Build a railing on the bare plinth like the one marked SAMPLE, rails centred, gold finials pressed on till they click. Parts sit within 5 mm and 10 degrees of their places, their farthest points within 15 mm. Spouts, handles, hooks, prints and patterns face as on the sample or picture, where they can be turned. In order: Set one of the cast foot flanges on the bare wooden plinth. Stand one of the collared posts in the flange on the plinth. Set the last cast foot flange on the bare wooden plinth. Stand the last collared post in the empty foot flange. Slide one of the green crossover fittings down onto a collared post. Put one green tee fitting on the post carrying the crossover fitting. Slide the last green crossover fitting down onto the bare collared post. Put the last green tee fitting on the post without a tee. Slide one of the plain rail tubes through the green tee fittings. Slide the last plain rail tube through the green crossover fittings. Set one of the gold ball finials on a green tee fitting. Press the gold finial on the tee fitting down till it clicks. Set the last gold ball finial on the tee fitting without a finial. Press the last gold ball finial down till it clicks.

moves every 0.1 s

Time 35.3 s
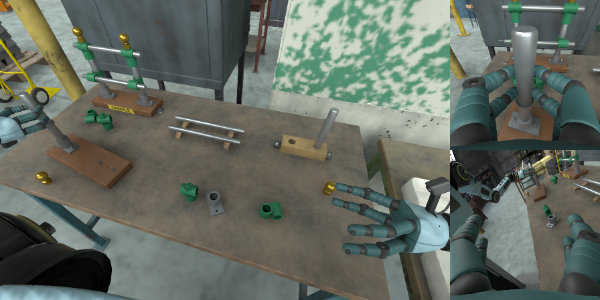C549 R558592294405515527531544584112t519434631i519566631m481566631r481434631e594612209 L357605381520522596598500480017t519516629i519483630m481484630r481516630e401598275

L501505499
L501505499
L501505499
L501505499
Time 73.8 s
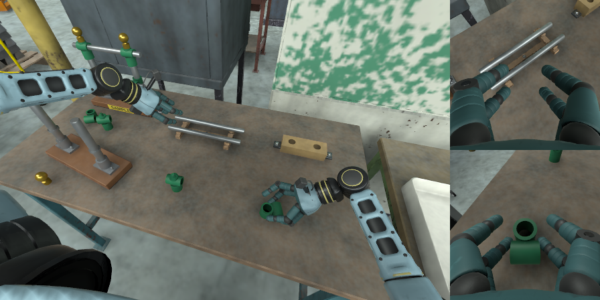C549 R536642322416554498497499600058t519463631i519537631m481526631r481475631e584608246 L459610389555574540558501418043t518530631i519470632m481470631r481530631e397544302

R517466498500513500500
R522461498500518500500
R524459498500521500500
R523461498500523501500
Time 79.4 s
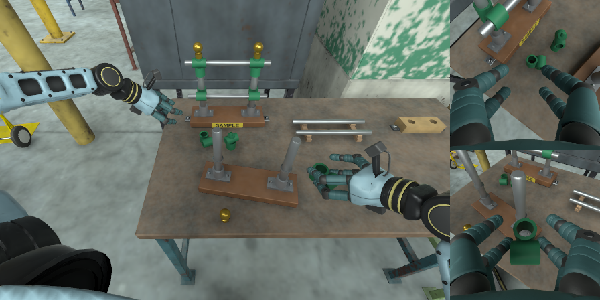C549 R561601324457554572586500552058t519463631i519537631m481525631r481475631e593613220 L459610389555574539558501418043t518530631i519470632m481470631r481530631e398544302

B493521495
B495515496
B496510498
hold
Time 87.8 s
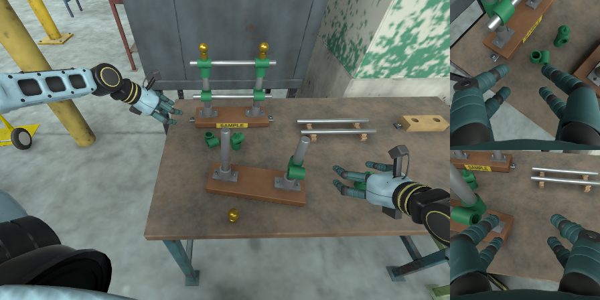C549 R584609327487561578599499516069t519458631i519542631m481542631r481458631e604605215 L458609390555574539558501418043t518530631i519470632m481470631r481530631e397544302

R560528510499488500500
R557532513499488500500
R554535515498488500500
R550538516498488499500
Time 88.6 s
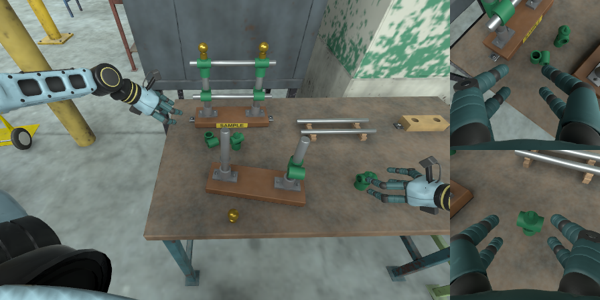C549 R617632337468564570591501541069t519458631i519542631m481542631r481458631e608599226 L458610389554574539558501418043t518530631i519470632m481470631r481530631e397544302

R506513505
hold
R500501499500500500500
hold
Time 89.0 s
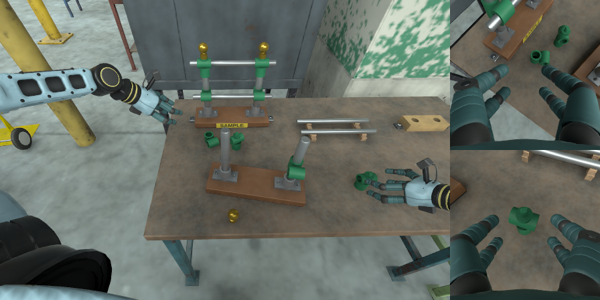C549 R619635338466564569590500544069t519458631i519542631m481542631r481458631e607599230 L458609389554574539558501418043t518530631i519470632m481470631r481530631e397544302

hold
R496505505
R492510511500501500500
R489516518
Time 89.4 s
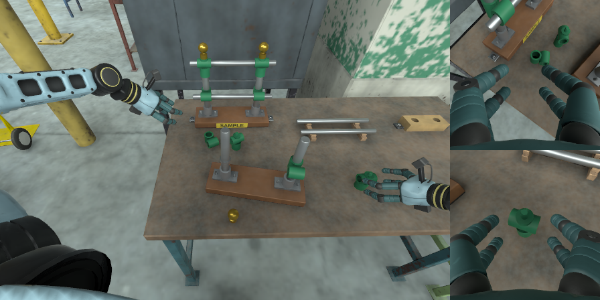C549 R617637341466564569590501543069t519458631i519542631m481542631r481458631e606599231 L458609390554574539558501418043t518530631i519470632m481470631r481530631e397544302

R488519521
R489519520500501499500
R491516517
R494510510
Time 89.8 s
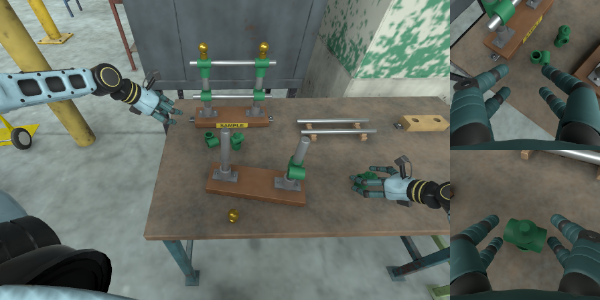C549 R614643347467564569590500543069t519458631i519542631m481542631r481458631e603599238 L458610389554574539558501418043t518530631i519470632m481470631r481530631e397544302

hold
hold
hold
Rm500492500r500508500
Rm500486501r500514501
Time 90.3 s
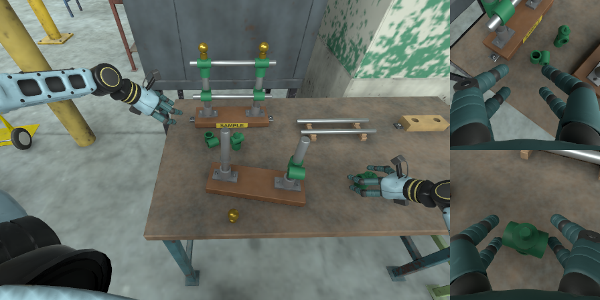C549 R613644348468564569591500542069t519458631i519542631m481541631r481459631e602599240 L458609389554574539558501418043t518530631i519470632m481470631r481530631e397544302

Rm500482499r500518499
Rm500482498r500518498
Rm500482496r500518496
Rm500483495r500517495
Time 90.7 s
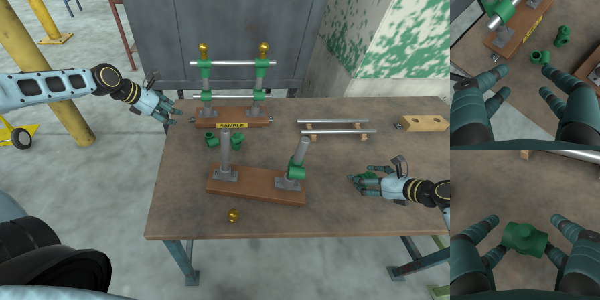C549 R613644348468564569591500542069t519458631i519542631m481524631r481476630e602599239 L458610389554574539558501418043t518530631i519470632m481470631r481530631e397544302

Rm500483495r500517495
hold
hold
R498493498 L491496491t500512500i500488500m500488500r500512500
R495485497 L480493484t500520500i500480500m500480500r500521500
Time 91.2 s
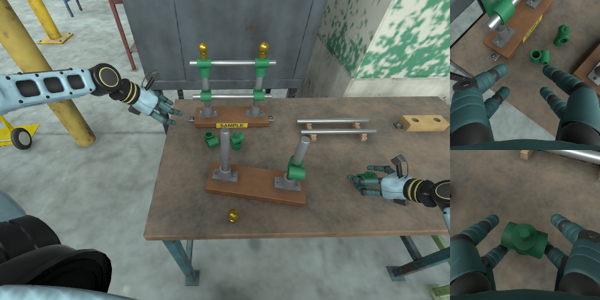C549 R613644348468564569591500542069t519458631i519542631m481523630r481477630e602599239 L458609389554574539558501418046t518531631i519469632m481469631r481531632e396545301

R484474493500501500500 L466490472m500481500
R473465490501502500500 L457489463501501499500r500513499e474575448
R462457486501504500500 L452489457501501498500i500494499
R456452484500504500500 L449492456501501498500
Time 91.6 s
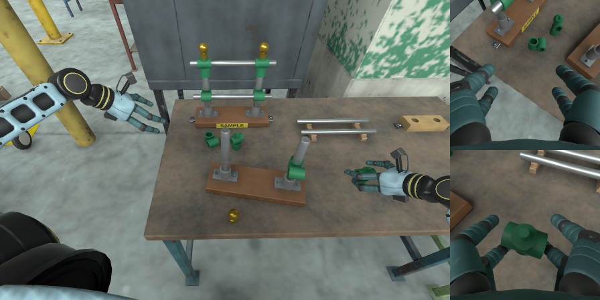C549 R606634346469564570592499540069t519458631i519542631m481523630r481477630e604601233 L446606379556573540557501418082t518549631i519451632m481451631r481549631e388566285

R454450482500505501500 L457498461
R453449482500505501500 L470504470500501499500
R452449481500505501500 L492513483500501499500
R452449481500505501500e504498496 L513521496501501498500
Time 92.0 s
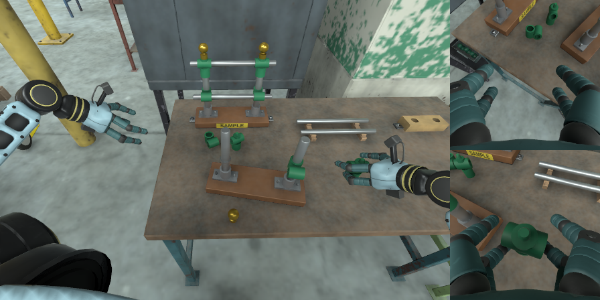C549 R591617340474564572594500534069t519458631i519542631m481523630r481477630e606602227 L435607369557571540557501418083t518549631i519450631m481450631r481550631e388579273

R452449480500505501500 L533528509502502497500
R452450480500505501500 L546532518502502496500e503491526
R452450480500506500500 L553533524503503495500e505485536
R452450480500506500500 L553534526503502494500e511491540
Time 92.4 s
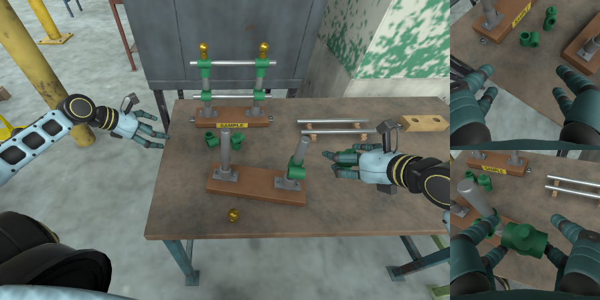C549 R575601334479564573596500528069t519458631i519542631m481523630r481477630e606601228 L448617374561568540554500416083t518550631i519450631m481450631r481550631e389577279

R452450480500507500500 L552534527504502494500e521510539
R453453481500506501500 L551533527505502493500
R460460485500506501500 L554532527506504493500
R469469489 L554530526506504492500
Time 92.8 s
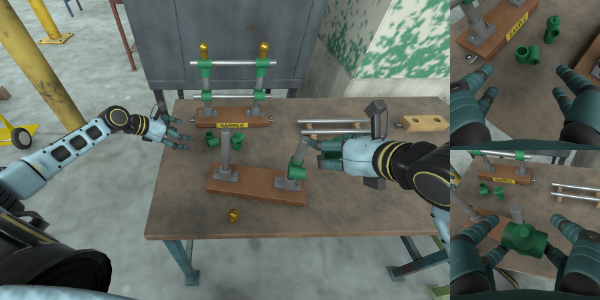C549 R560585328484564575598500520069t519458631i519542631m481523630r481477630e602599239 L465628383567562541552500415083t518550631i519450631m481450631r481550631e398584291

R482481493500502500500 L548526521505504493500
R492491496500501500500 L538520516504503495500
L524511508
hold
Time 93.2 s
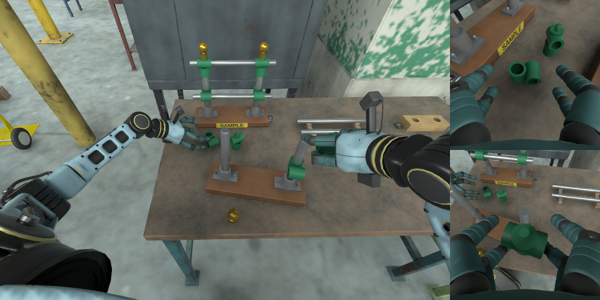C549 R555581326486564575598500518069t519458631i519542631m481523630r481477630e600598244 L478636390573555540548500412083t518550631i519450631m481450631r481550631e410595296

L504501499501500499500
L500499499
hold
hold
hold
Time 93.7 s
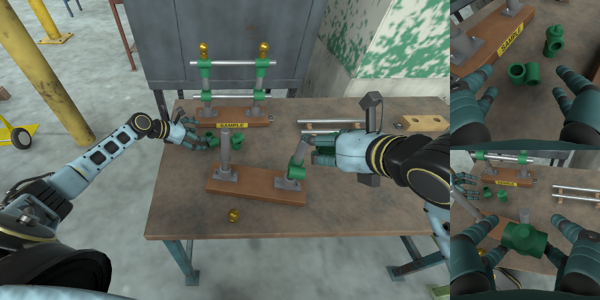C549 R555581327486564575598500518069t519458631i519542631m481523630r481477630e600598244 L479636390574554541548500412083t518550631i519450631m481450631r481550631e411596296

R498500508
R496502519
R493504535
R492505544499500500500
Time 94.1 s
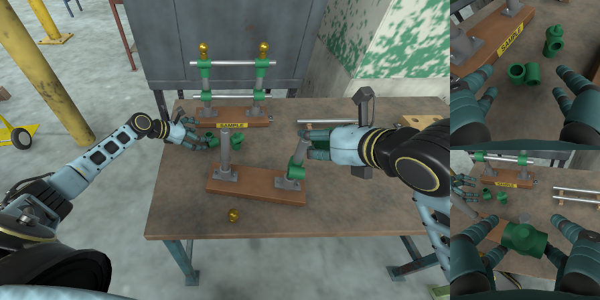C549 R554582332486564575598500518069t519458631i519542631m481523630r481477630e598597248 L479636390573554541548500412083t518550631i519450631m481450631r481550631e411596297

R492504542
R493503532
R496501518
hold
